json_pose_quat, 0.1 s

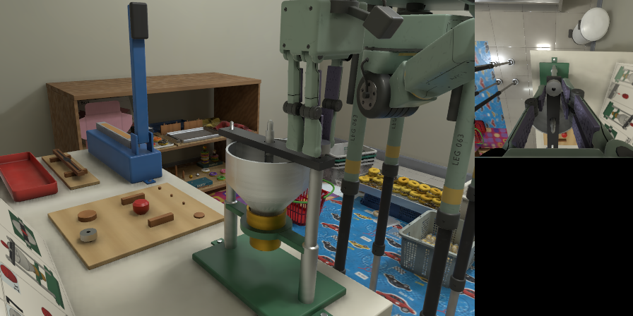R 728 164 1042, -1 0 -100, 100 -6 -1, 27. Camera 1096 428 1158, -64 -70 -31, -74 67 1
{"arm": {"position": [0.728, 0.164, 1.042], "rotation": [0.003, -0.729, -0.685, 0.002], "gripper": 0.027}}

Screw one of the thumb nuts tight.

{"arm": {"position": [0.731, 0.165, 1.041], "rotation": [0.001, -0.872, -0.490, 0.000], "gripper": 0.012}}
